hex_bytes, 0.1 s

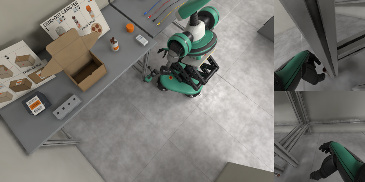R 347 1589 1056, -50 75 -44, -60 6 80, 85, tips 15 -3 124, 21 96 126, 4 97 126, -12 97 122, -28 97 106. L 147 1723 762, -18 96 23, 70 -4 72, 19, tips 15 -23 125, 15 -70 125, 6 -43 74, -10 -40 66, -21 -39 60. Base. Camera 1846, 2 94 33, 100 -2 0

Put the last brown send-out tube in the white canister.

8008008008008008001D380080080080080080080080080080080080080080080080C7FC83E800800800CCE800800800800800800800800800800800800800800800800800800
